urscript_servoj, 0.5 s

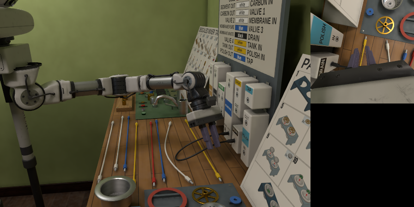R joints -30 85 79 78 -93 -71 18, 883 -188 100, 21 -46 -87, -91 -42 1, 20. Torso joints 638. Base. Camera 659 -950 505, 5 95 -31, 100 -6 -4
servoj([-0.5234, 1.4888, 1.3759, 1.3631, -1.6178, -1.2460, 0.3225])
rq_move(208)
set_torso([0.638])
set_base([0.000, 0.000, 0.0000])

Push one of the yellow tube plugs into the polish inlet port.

servoj([-0.3954, 1.4403, 1.3643, 1.1627, -1.6898, -1.2933, 0.6750])
set_base([0.000, 0.000, -0.0001])
